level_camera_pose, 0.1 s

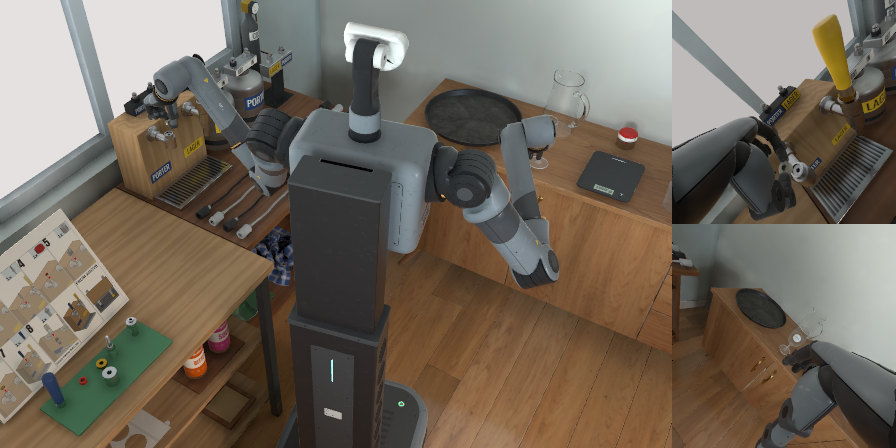R 509 1184 1491, 0 100 0, 32 0 95, 96, tips 17 -13 122, 29 106 123, 6 107 125, -18 107 121. L -479 1109 1597, 0 100 0, 69 0 -72, 6, tips 17 -29 108, 25 -58 109, 6 -45 65, -13 -42 58. Base. Camera 1395, 0 68 73, 100 1 0
R627796623500600500532500595096t500500500i500500500m500500500r500500500 L380777649500600500569500428006t500500500i500500500m500500500r500500500 B500500500

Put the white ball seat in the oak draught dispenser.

L381779649501600500569499428000t501496499i500504498r500501501
